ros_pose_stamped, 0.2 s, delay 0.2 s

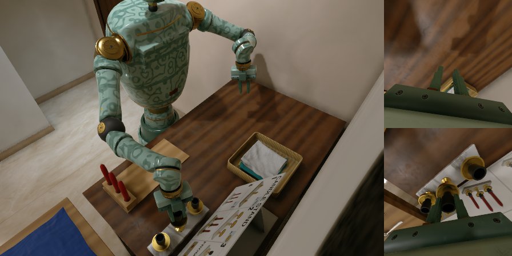R 615 -438 120, 19 -9 -98, 44 90 1, 29. L 438 206 179, 19 1 -98, 87 46 18, 24. Base. Camera 897 -651 897, -48 50 -72, 74 67 -2
right_pose: {position: {x: 0.6147, y: -0.4382, z: 0.1203}, orientation: {x: 0.224, y: 0.969, z: -0.020, w: 0.105}}
right_gripper: {position: 0.0287}
left_pose: {position: {x: 0.4378, y: 0.2056, z: 0.1792}, orientation: {x: 0.517, y: 0.850, z: 0.054, w: 0.082}}
left_gripper: {position: 0.0243}
base: {forward: 0.0000, left: 0.0000, turn_left: 0.000}

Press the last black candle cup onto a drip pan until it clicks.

right_pose: {position: {x: 0.6141, y: -0.4381, z: 0.1118}, orientation: {x: 0.224, y: 0.969, z: -0.021, w: 0.104}}
right_gripper: {position: 0.0000}
left_pose: {position: {x: 0.4377, y: 0.2056, z: 0.1793}, orientation: {x: 0.517, y: 0.850, z: 0.054, w: 0.082}}
